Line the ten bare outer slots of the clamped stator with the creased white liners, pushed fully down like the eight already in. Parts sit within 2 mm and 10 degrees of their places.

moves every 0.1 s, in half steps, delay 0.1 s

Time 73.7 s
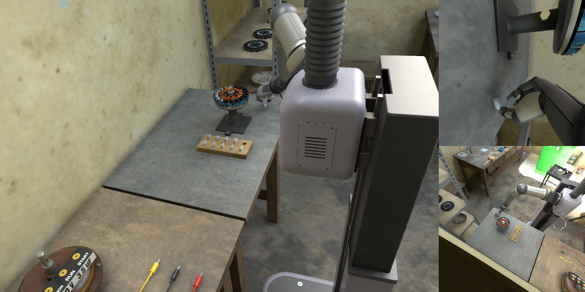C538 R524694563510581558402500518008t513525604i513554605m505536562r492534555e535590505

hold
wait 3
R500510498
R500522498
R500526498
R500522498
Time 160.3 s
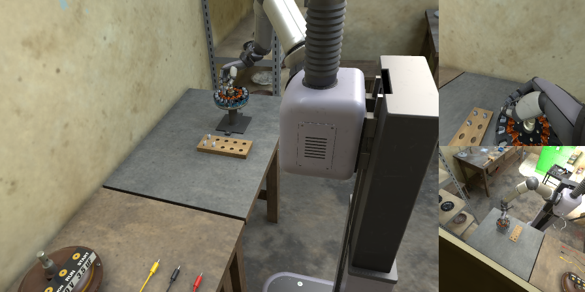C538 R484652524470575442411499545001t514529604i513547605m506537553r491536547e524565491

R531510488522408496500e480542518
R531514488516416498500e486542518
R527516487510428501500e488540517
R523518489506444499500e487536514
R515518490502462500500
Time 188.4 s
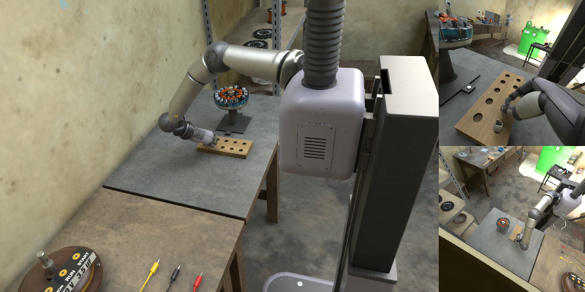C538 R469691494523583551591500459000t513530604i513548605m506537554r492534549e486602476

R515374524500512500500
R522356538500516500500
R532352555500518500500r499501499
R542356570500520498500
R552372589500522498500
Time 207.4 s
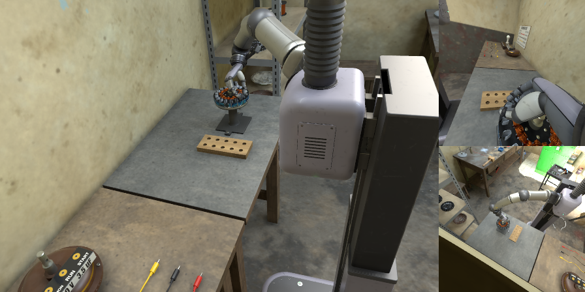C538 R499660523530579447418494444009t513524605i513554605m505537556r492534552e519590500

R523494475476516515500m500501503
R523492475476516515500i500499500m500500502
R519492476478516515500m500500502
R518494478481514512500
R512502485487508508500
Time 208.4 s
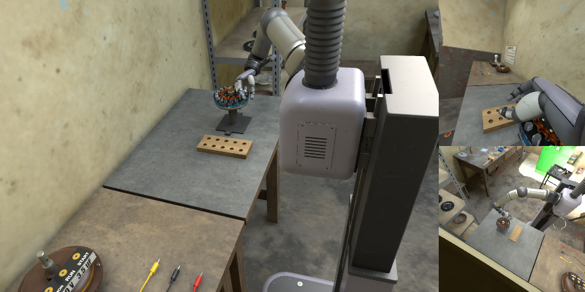C538 R505660516511567427413471460008t513524605i513554606m505537562r492534555e528592504

R502526498r500500502
R500530498
R500534498
R500536498r500500503
R502536498
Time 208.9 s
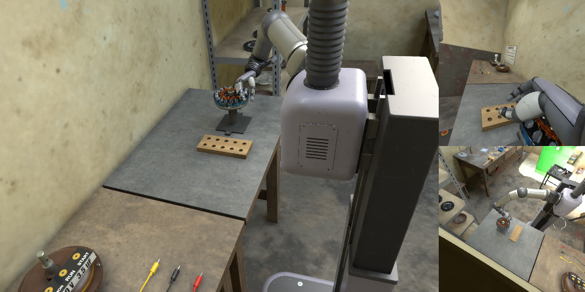C538 R505662516509569428414470460008t513524605i513554606m505537562r492534554e528594504

R504532496
R502530496r500500504
R501526494
Rr501500504
hold
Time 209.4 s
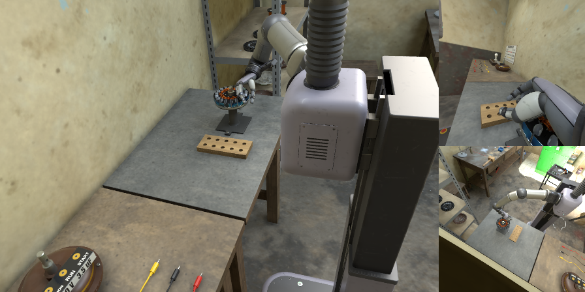C538 R505665517509570429414470460008t513524605i513554606m505537562r491534554e528597505

hold
R503502494r500499505
R507478491493502489500t500497500i500503500
R520442484490514479500t500489500i500511500r500499505
R535408472488526469500t500481500i500519500e513392476
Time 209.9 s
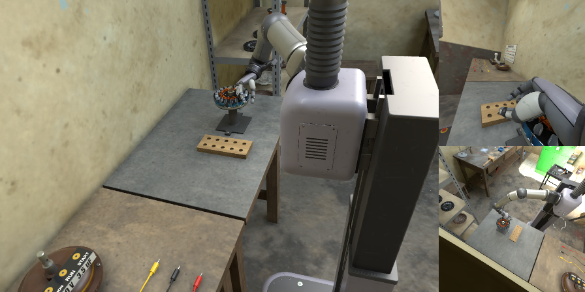C538 R505665517510570429413471460009t513524605i513555606m505537562r492534557e528595504

R556392461489538461500t500482500i500518500r500500498
R570398458487542459500t500488499
R574420459488538463500r500501497
R566440464489528471500
R553460470492518481500r500500499
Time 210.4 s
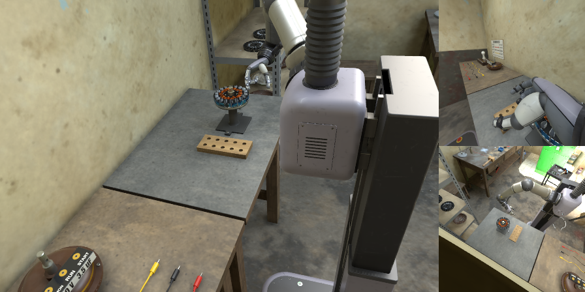C538 R516646510508561421402491484039t513504604i513575606m505537562r492534556e530573497

R537474476495510489500
R522486483
hold
hold
hold
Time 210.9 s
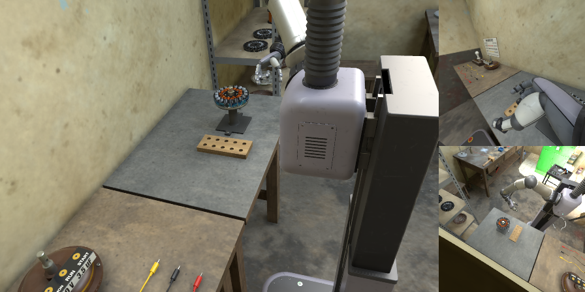C538 R523640506506558418400500493041t513503604i513576606m505537562r492534556e529567494

hold
hold
hold
R500500498
hold
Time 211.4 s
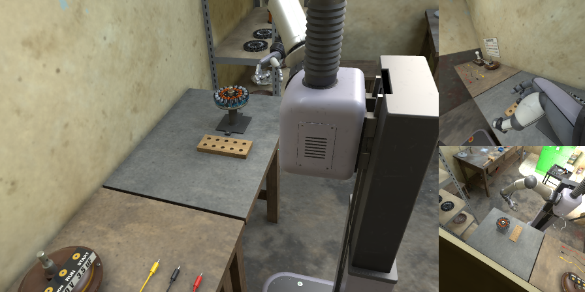C538 R523640506506557418400500492041t513503604i513576606m505537562r492534555e529567494

hold
R498500498
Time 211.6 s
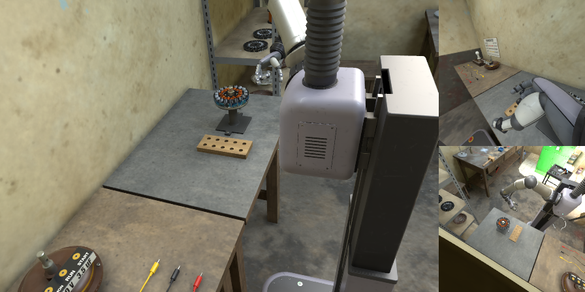C538 R523640506506557418400500492041t513503604i513576606m505537562r492534555e529567494

hold
hold
R500500498
done
